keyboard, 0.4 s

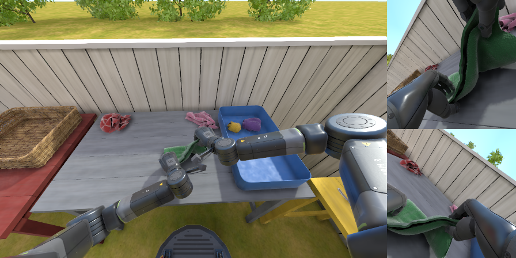R 20 489 400, -18 91 38, -40 -42 81, 3, tips 15 35 125, 21 53 126, 2 54 127, -12 47 122, -27 49 109. L -106 579 333, -17 93 33, 41 37 -83, 31, tips 15 -22 124, 21 -67 125, 4 -68 125, -12 -68 122, -28 -67 109. Base. Head 0 43. Camera 1386, 0 71 70, 100 0 0

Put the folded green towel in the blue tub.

R> x3 L> a1 f2 s1 k1 x15 thumb 0 -6 0 index 0 6 0 middle 0 6 0 ring 0 6 0 little 0 6 0
